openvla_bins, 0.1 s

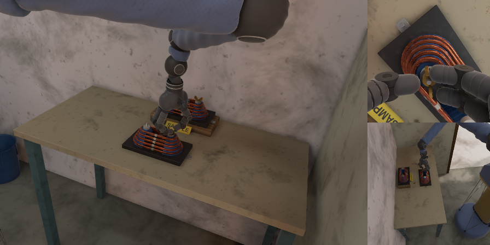R -48 33 1125, -8 85 52, -88 18 -43, 14, tips 0 -22 158, 15 10 158, -15 20 162. Base. Camera 702, 9 -86 -51

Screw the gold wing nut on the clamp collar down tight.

127 121 128 128 129 129 65 128 130 128 128 128 128 128 127 127 128 128 128
